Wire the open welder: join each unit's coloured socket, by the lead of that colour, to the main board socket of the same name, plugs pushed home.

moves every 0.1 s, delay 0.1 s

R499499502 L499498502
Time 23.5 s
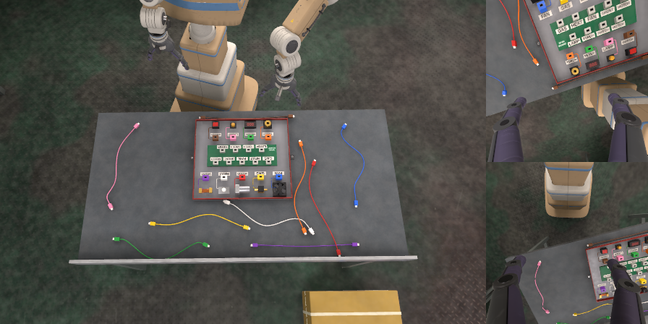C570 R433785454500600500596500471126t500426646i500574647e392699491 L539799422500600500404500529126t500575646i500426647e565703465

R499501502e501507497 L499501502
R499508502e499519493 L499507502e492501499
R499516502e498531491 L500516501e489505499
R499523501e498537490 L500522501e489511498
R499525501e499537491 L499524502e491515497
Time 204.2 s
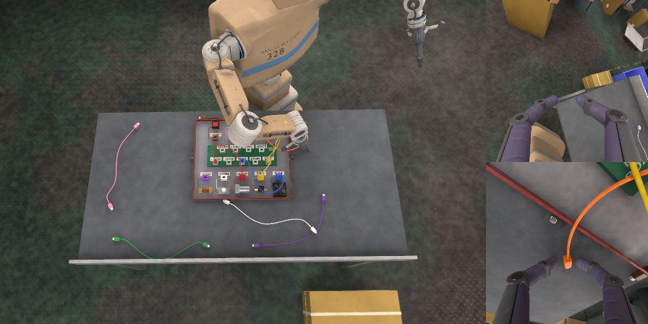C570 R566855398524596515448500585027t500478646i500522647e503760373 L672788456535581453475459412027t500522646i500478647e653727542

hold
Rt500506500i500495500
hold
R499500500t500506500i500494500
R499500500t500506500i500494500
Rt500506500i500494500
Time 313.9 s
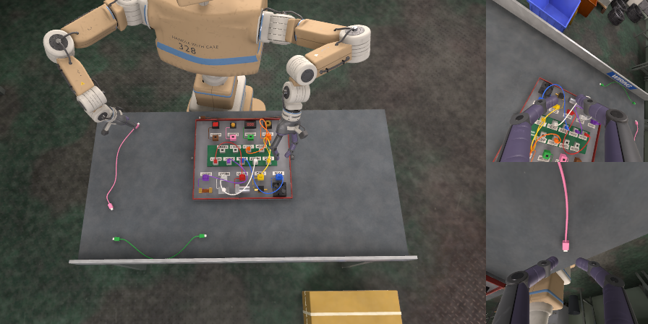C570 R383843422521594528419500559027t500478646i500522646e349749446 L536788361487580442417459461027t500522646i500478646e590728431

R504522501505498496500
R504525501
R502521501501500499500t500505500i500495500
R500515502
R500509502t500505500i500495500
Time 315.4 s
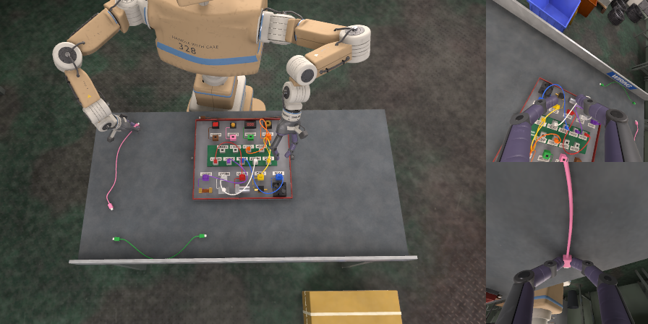C570 R384855422524591533419500558007t500488645i500512646e352758442 L536788361487580442417459461027t500522646i500478646e590728431

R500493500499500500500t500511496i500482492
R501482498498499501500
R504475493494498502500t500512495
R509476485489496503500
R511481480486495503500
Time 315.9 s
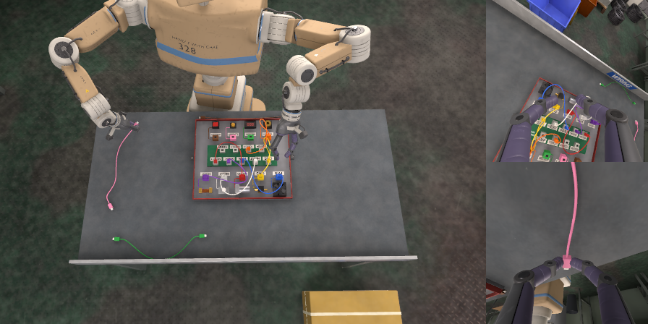C570 R385848419521594527417502556008t500487646i500512646e351754443 L536788361487580442417459461027t500522646i500478646e590728431

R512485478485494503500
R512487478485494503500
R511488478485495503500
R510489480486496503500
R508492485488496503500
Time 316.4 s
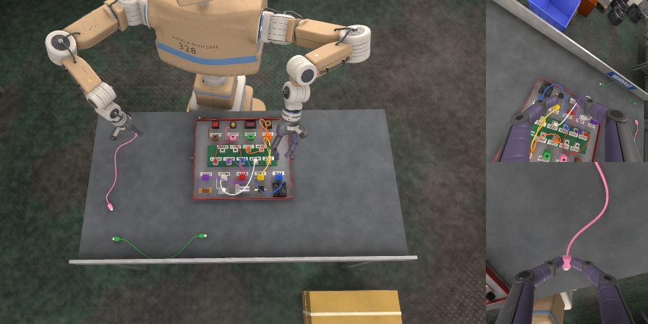C570 R392841405513599500411512545008t500487646i500512646e352747444 L537788361487580442417459461027t500522646i500478646e590728431

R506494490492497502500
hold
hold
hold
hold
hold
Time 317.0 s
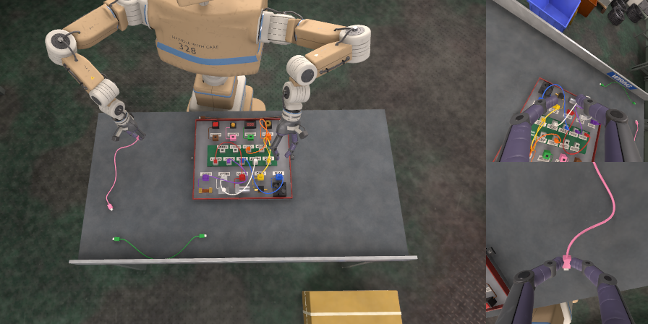C570 R393840402512599494410513542008t500487646i500512646e352746443 L537788361487580442417459461027t500522646i500478646e590728431

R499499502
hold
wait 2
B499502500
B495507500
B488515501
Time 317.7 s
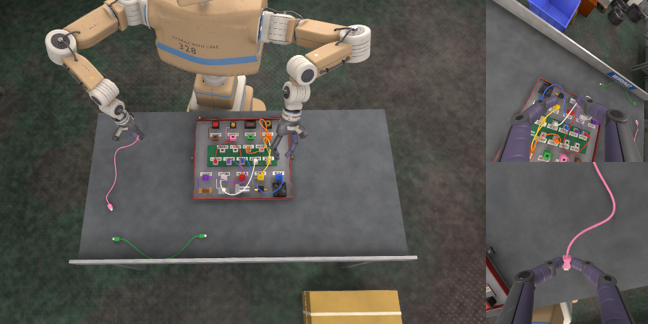C570 R394840403512599494410513542008t500487646i500512646e354746444 L537788361487581442417459461027t500522646i500478646e591728431

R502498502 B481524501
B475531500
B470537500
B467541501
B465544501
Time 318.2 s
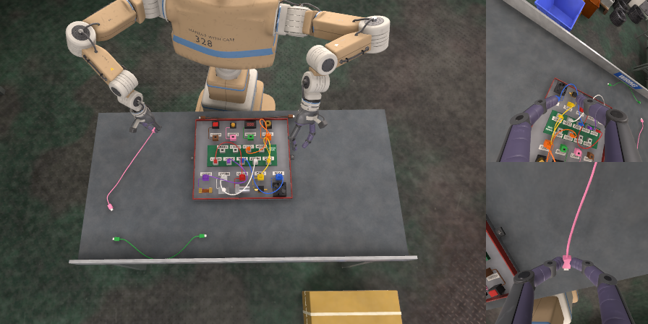C570 R414840414512599494410513541008t500487646i500512646e373746454 L558788372487580442417459461027t500522646i500478646e611728442

R500499501 B463546500
B462546500
B464544501
B467542501
B470537501
